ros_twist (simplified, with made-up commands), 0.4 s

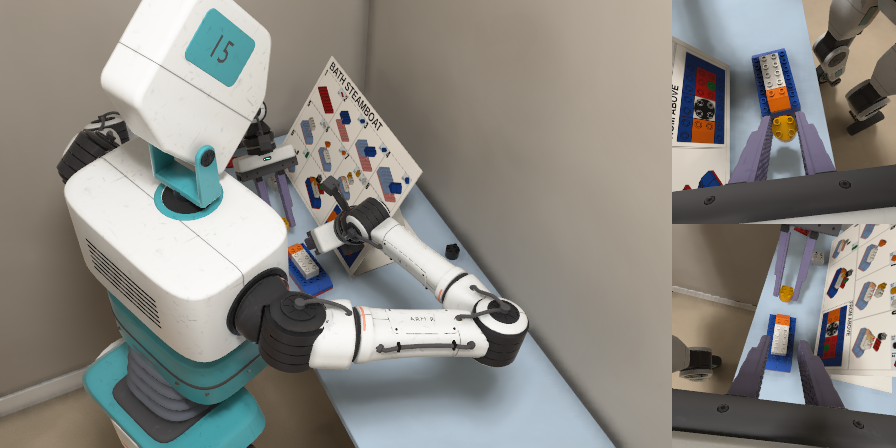R 375 21 176, 16 59 -79, 97 -25 0, 37. L 412 174 72, -21 -56 -81, -94 34 0, 31. Base. Camera -416 -739 1433, 50 45 -74, 69 -72 2

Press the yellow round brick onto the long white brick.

right_twist: {linear: {x: 0.000, y: 0.000, z: 0.000}, angular: {x: 0.00, y: 0.00, z: 0.00}}
right_gripper: {position: 0.037}
left_twist: {linear: {x: -0.023, y: -0.106, z: 0.075}, angular: {x: 0.00, y: 0.01, z: 0.21}}
left_gripper: {position: 0.000}
cmd_vel: {linear: {x: 0.000, y: 0.000}, angular: {z: 0.000}}
